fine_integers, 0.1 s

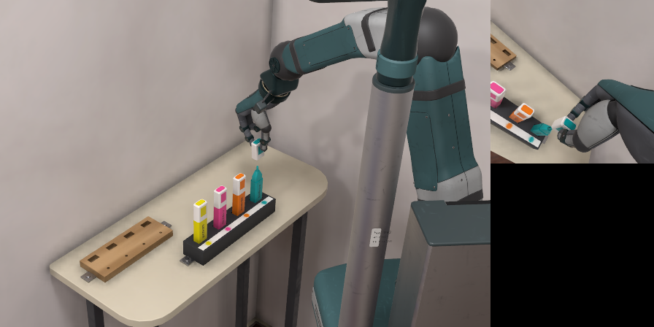R 495 263 182, -9 -18 -98, 77 61 -18, 7, tips 15 31 124, 16 60 125, 6 44 69. Base. Camera -905 455 1083, 82 -10 -56, -10 -99 3
49509,26257,18212,-13466,-28198,3073,653,1527,3052,12368,1555,6031,12502,625,4380,6876,0,0,0

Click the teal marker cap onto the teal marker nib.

49393,26204,16800,-13214,-28365,3123,0,1537,3368,12299,1554,5739,12420,614,4370,6851,7,3,2
